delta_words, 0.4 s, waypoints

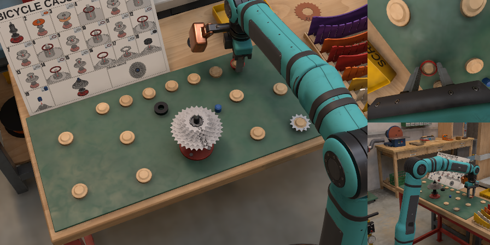R 133 1122 934, 0 100 0, 11 0 -99, 41. Camera 1143, -2 84 54, 100 2 0

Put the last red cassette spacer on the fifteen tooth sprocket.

R up 35 tipaway 0 close 40
